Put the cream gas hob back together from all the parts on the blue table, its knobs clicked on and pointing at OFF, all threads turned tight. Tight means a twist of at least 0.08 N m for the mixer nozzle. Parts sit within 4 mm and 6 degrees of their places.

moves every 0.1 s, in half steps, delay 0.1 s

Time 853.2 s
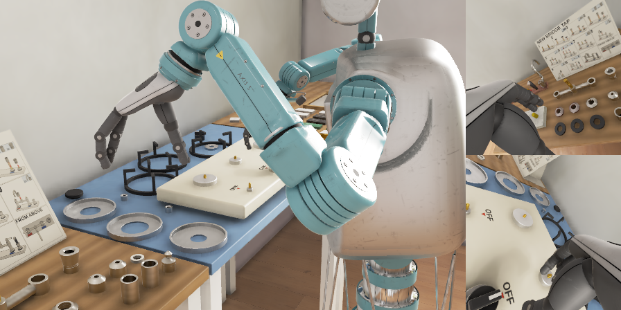C519 R512629639501600500400501491030t515516624i515578625m507544574e588570686 L465572455500600500600500499096t515512623i521394624m504394625e531574423

R398508411499516502500e327516476
R398506411500516503500
R399506412500516503500
R400512410499514502500
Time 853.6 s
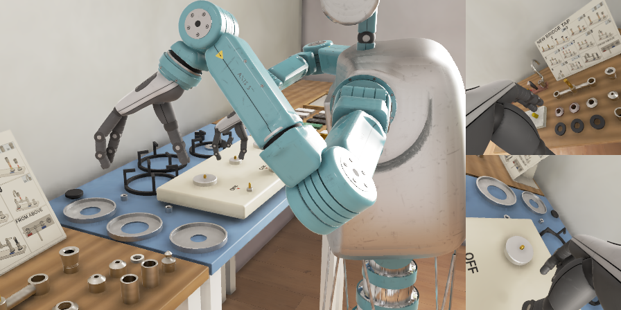C519 R490631621501600501400501503030t515516624i515578625m507544574e554574678 L465572455500600500600500499096t515512623i521394624m504394625e531574423

R400516410500514500500e377518416
R399520412500516500500e389516406
R402524415499514502500e405518402
R416532426499512502500e427524407
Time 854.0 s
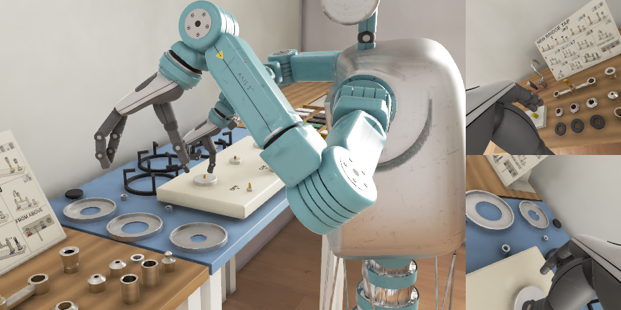C519 R469635603501600500401501515030t515516624i515578625m507544574e530578659 L465572455500600500600500499096t515512623i521394624m504394625e531574423

R431538440502510501500e446526419
R452540458502508501500e466524439
R470538474
R487524491499502502500
